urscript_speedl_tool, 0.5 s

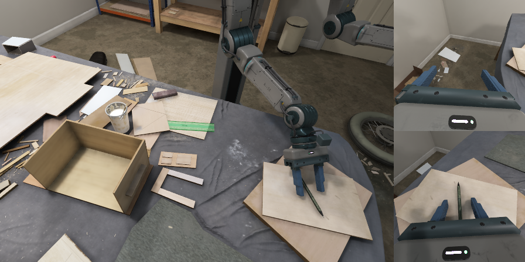R 354 553 280, 17 64 -75, -97 0 -22, 55. L 794 397 454, 10 50 -86, -99 17 -2, 110. Camera 586, 4 75 66, 100 -6 0

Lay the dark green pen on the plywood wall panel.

speedl(in_tool([0.028, 0.000, -0.045, 0.00, 0.00, 0.00]), a=5) # right
rq_move(116) # right
speedl(in_tool([0.000, 0.000, 0.000, 0.00, 0.00, 0.00]), a=5) # left
rq_move(0) # left
